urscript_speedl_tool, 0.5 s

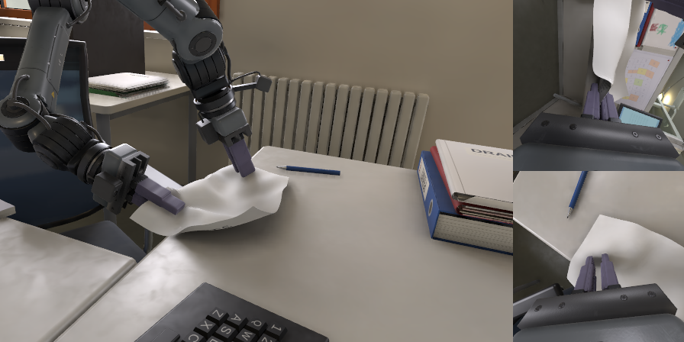R -6 254 676, 39 90 20, 46 0 -89, 15. L -110 281 536, 89 36 -28, 34 -93 -11, 6. Base. Camera 291, 3 36 93, 100 -7 0

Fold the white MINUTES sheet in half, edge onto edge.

speedl(in_tool([0.003, 0.017, 0.039, -0.02, 0.05, 0.10]), a=5) # right
rq_move(223) # right
speedl(in_tool([0.000, 0.000, 0.000, 0.00, 0.00, 0.00]), a=5) # left
rq_move(245) # left
set_base([0.000, 0.000, 0.000])
